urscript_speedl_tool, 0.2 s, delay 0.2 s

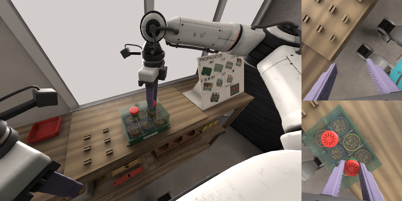R 6 287 309, 0 100 0, 33 0 94, 34. L -205 295 50, 0 100 0, 94 0 -33, 70. Base. Camera 1245, 0 66 75, 100 0 0

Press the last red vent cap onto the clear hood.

speedl(in_tool([0.001, 0.001, 0.018, 0.00, 0.00, 0.00]), a=5) # right
rq_move(255) # right
speedl(in_tool([0.000, 0.000, 0.000, 0.00, 0.00, 0.00]), a=5) # left
rq_move(115) # left
set_base([0.000, 0.000, 0.00])
